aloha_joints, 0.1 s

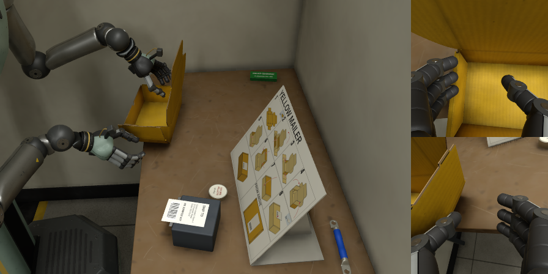R joints 2 37 -75 120 60 -37 119, 434 -87 74, 85 17 -49, 3 -96 -27, 49, tips 0 -35 145, 23 32 147, 0 33 147, -23 32 147. L joints 3 10 0 114 -57 -73 134, 558 191 110, 58 -9 -81, -31 -95 -11, 60, tips 0 40 145, 23 -37 147, 0 -38 147, -23 -37 146. Torso joints 816. Base. Camera 486 -1057 942, 13 74 -66, 98 -19 -2
[0.054, 0.180, -0.004, 1.998, -1.002, -1.281, 2.337, 0.48, 0.000, 0.040, 0.145, 0.023, -0.037, 0.147, 0.000, -0.038, 0.147, -0.023, -0.037, 0.146, 0.042, 0.639, -1.312, 2.095, 1.047, -0.650, 2.085, 0.39, 0.000, -0.035, 0.145, 0.023, 0.032, 0.147, 0.000, 0.033, 0.147, -0.023, 0.032, 0.147, 0.816, 0.000, 0.000, 0.000]

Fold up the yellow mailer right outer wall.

[0.073, 0.235, -0.140, 2.002, -0.917, -1.324, 2.375, 0.48, 0.000, 0.040, 0.145, 0.023, -0.038, 0.147, 0.000, -0.037, 0.147, -0.023, -0.037, 0.146, 0.042, 0.639, -1.312, 2.098, 1.048, -0.651, 2.082, 0.40, 0.000, -0.035, 0.145, 0.023, 0.032, 0.147, 0.000, 0.033, 0.147, -0.023, 0.032, 0.147, 0.815, 0.000, 0.000, 0.000]
